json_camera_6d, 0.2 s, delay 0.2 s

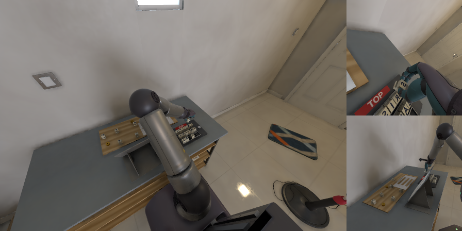R 115 25 926, 8 61 79, 58 -67 46, 20, tips 15 29 124, 23 64 125, 6 64 125, -10 43 56, -22 42 50. Base. Head -31 44. Camera 1518, 0 -71 -70
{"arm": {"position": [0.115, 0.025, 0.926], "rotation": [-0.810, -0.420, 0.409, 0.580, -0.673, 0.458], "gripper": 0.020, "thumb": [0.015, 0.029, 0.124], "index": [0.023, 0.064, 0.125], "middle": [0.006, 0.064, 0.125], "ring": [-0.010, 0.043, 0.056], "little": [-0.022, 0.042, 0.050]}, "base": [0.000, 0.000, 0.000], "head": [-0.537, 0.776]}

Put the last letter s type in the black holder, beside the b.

{"arm": {"position": [0.187, 0.090, 0.874], "rotation": [-0.543, -0.587, 0.601, 0.829, -0.489, 0.271], "gripper": 0.005, "thumb": [0.016, 0.042, 0.121], "index": [0.023, 0.059, 0.124], "middle": [0.006, 0.057, 0.123], "ring": [-0.010, 0.043, 0.056], "little": [-0.021, 0.042, 0.050]}, "base": [0.000, 0.000, 0.000], "head": [-0.536, 0.776]}
